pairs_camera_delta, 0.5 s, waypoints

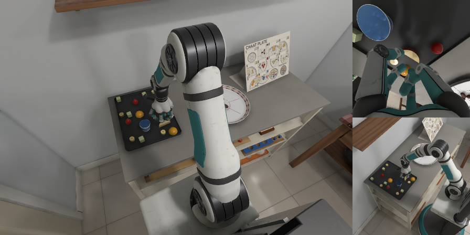R -71 -2 922, 0 61 79, 98 -15 12, 49, tips 0 -38 146, -20 7 93, 23 31 147, -12 16 147, -19 -6 146. Base. Camera 1639, 0 -61 -79

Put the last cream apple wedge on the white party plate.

position x=+4 y=+31 z=+38 rotation rx=+0.0 ry=-0.3 rz=-0.4 thumb thumb_x=+0 thumb_y=+0 thumb_z=+0 index index_x=+0 index_y=+0 index_z=+0 middle middle_x=+0 middle_y=+0 middle_z=+0 ring ring_x=-1 ring_y=+0 ring_z=+0 little little_x=+0 little_y=+0 little_z=+0 | base forward=+0 left=+0 turn_left=+0.0
